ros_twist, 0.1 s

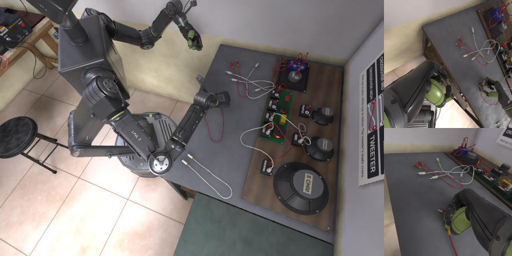R 498 -207 6, 2 41 -91, 100 -3 1, 0, tips 18 35 106, 19 54 108, 6 43 74, -10 40 66, -22 40 59. L 477 50 120, -16 -87 -46, -68 -24 69, 4, tips 17 -33 107, 18 -61 108, 7 -43 74, -10 -40 66, -21 -40 59. Base. Camera 256 -732 807, 7 47 -88, 94 -32 -9

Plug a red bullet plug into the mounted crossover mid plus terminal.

right_twist: {linear: {x: -0.001, y: -0.001, z: -0.006}, angular: {x: 0.00, y: 0.00, z: 0.00}}
right_gripper: {position: 0.000}
right_thumb: {thumb_x: 0.001, thumb_y: 0.016, thumb_z: -0.001}
right_index: {index_x: 0.000, index_y: 0.000, index_z: 0.000}
right_middle: {middle_x: 0.000, middle_y: 0.000, middle_z: 0.000}
right_ring: {ring_x: 0.000, ring_y: 0.000, ring_z: 0.000}
right_little: {little_x: 0.000, little_y: 0.000, little_z: 0.000}
left_twist: {linear: {x: 0.000, y: 0.000, z: 0.000}, angular: {x: 0.00, y: 0.00, z: 0.00}}
left_gripper: {position: 0.004}
left_thumb: {thumb_x: 0.000, thumb_y: 0.000, thumb_z: 0.000}
left_index: {index_x: 0.000, index_y: 0.000, index_z: 0.000}
left_middle: {middle_x: 0.000, middle_y: 0.000, middle_z: 0.000}
left_ring: {ring_x: 0.000, ring_y: 0.000, ring_z: 0.000}
left_little: {little_x: 0.000, little_y: 0.000, little_z: 0.000}
cmd_vel: {linear: {x: 0.000, y: 0.000}, angular: {z: 0.00}}
